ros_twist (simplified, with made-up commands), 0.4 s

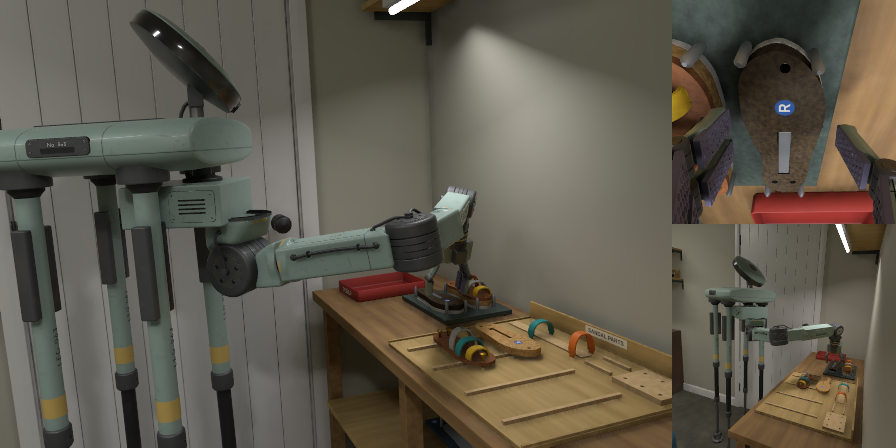R 645 343 870, -15 31 -94, -90 -44 -1, 80. Base. Camera 590 -1090 1259, -15 98 -15, 99 14 -6

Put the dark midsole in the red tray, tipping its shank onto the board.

twist: {linear: {x: 0.010, y: -0.015, z: -0.053}, angular: {x: 0.00, y: 0.00, z: 0.00}}
gripper: {position: 0.080}
cmd_vel: {linear: {x: 0.000, y: 0.000}, angular: {z: 0.000}}
